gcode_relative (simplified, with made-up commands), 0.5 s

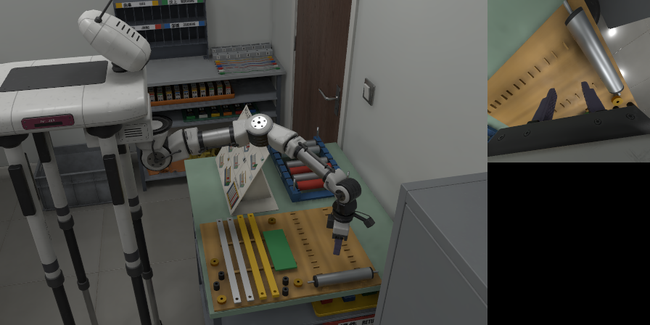R 793 -320 91, -4 2 -100, -41 -91 0, 48. Base. Camera 293 -1411 1169, 15 83 -54, 98 -18 -2

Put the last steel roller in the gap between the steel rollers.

G91 G1 X-3.4 Y-70.0 Z-18.4 A-0.6 B-1.8 C20.9 S48.1
